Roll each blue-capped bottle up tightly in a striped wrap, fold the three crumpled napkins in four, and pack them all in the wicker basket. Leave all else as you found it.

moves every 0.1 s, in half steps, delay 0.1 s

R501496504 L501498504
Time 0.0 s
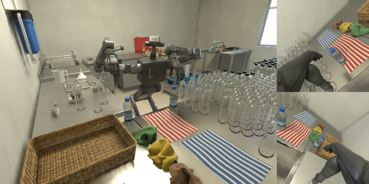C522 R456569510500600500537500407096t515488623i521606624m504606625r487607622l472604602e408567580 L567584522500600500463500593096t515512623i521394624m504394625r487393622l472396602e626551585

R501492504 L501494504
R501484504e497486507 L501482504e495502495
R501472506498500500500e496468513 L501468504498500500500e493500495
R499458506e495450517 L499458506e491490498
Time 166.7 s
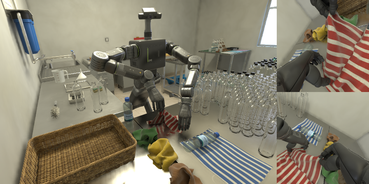C522 R530613452515599501535495407000t517546622i521558626m504553625r488549621l473551609e441537466 L564644450499600497536503593060t515490625i522416626m504416626r487415622l472413609e607561536

hold
hold
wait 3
L500508502
L500518502t500498500i499501500m500503500r500503500l500502500e488522502
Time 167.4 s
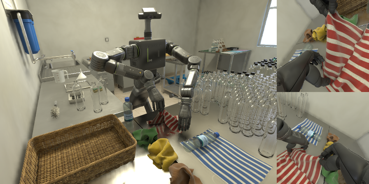C522 R530613452515599501535496407000t517546622i521558626m504553625r488549621l473551609e441536466 L564644450499600497536503593060t515490625i522416626m504416626r487415622l472413609e606561536

L498516502t500492500i499507500m500509500r500508500l500508500e489522504
L501506504t500489500i500511500m500512500r500512500l500511500
Li500511500m500513500r500512500l500511500
Lt501489500i500512500m500511500r500512500l500511500
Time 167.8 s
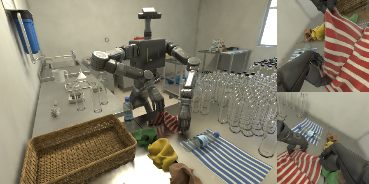C522 R530613452515599501535495407000t517546622i521558626m504553625r488549621l473551609e441536466 L564646450499600498536503593050t514488625i521422626m504424626r487423622l472421609e605564537

Lt501489500i500507500m500506500r500505500l500504500
Lt501488499i500506499m500504499r500504500l500505500
Lt501494499i500505499r500504500l500505500
Lt502484496i500511497m500506498r500509500l500510500
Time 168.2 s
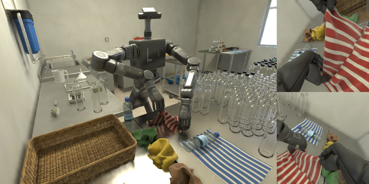C522 R530613452515599501535495407000t517546622i521558626m504553625r488549621l473551609e441536466 L564646451499600498536502593031t514480625i521434626m504434625r487433622l472430610e605564537

Lt503476493i500515496m501508498r500508500
Lt503474492i499514496m501509498r500506500l501505500
Lt502483494i499510497m500507498r500504500l501504500
Lt501487495i499509497m500505499r500505500l500505500
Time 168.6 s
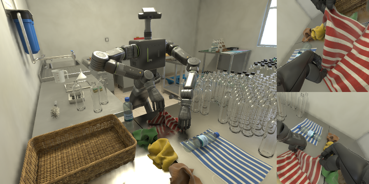C522 R530613451515599501535496407000t517546622i521558626m504553625r488549621l473551609e441536466 L564647450499600498536503593001t516460620i521447623m505443623r487442622l472440610e605564537

Lt502486495i500510497m500505499r500505500l500505500
Li500511496m500505499
Lt502484494i500513496m500506499r500504500l500503500
Lt502483493i499514495l500503500
